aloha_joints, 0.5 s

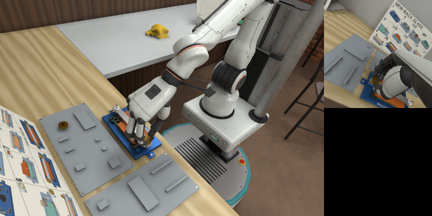R joints -6 -15 131 -19 32 9, 527 50 66, 1 1 -100, 100 -5 1, 17, tips 13 47 176, 35 85 178, 9 84 176, -14 60 80, -31 59 72. Torso joints 323. Base. Camera 837 396 616, -53 -52 -67, -77 63 12
[-0.103, -0.270, 2.282, -0.333, 0.562, 0.151, 0.12, 0.013, 0.047, 0.176, 0.035, 0.085, 0.178, 0.009, 0.084, 0.176, -0.014, 0.060, 0.080, -0.031, 0.059, 0.072, 0.323, 0.000, 0.000, 0.000]

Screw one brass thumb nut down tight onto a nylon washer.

[-0.292, -0.198, 2.216, -0.937, 0.905, 1.011, 0.02, 0.034, 0.074, 0.167, 0.031, 0.070, 0.173, 0.009, 0.075, 0.172, -0.015, 0.061, 0.079, -0.030, 0.059, 0.072, 0.323, 0.000, 0.000, 0.000]
